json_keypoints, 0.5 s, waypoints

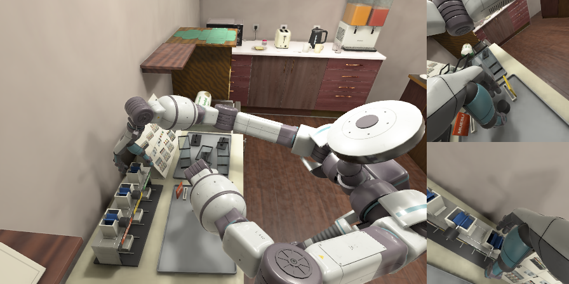R 903 -271 195, -28 7 -96, 93 -22 -29, 100, tips 22 -3 153, 34 118 155, 9 118 155. L 605 -196 55, 0 0 -100, 34 94 0, 55, tips 21 -20 153, 33 -96 155, 9 -96 154. Base. Camera 727 517 867, -15 -79 -59, -98 18 1
{"right": {"points": [936.6, -279.7, 309.5, 847.1, -258.0, 212.0, 959.2, -284.1, 177.3], "thumb": [21.7, -2.7, 153.4], "index": [33.7, 117.7, 154.7], "middle": [8.7, 118.1, 154.6]}, "left": {"points": [604.8, -196.2, 175.0, 617.3, -160.8, 55.0, 592.2, -231.4, 55.0], "thumb": [21.2, -20.5, 153.3], "index": [33.3, -95.6, 154.8], "middle": [8.7, -96.0, 154.5]}, "base": [0.0, 0.0, 0.000]}

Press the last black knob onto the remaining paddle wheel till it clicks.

{"right": {"points": [936.8, -279.8, 309.3, 847.2, -258.1, 211.8, 959.4, -284.1, 177.1], "thumb": [21.7, -2.6, 153.5], "index": [33.8, 117.9, 154.7], "middle": [8.7, 118.4, 154.6]}, "left": {"points": [606.9, -193.7, 157.6, 616.1, -166.3, 37.4, 596.5, -222.9, 37.8], "thumb": [21.2, -30.2, 153.3], "index": [33.3, -86.8, 154.8], "middle": [8.7, -87.3, 154.5]}}
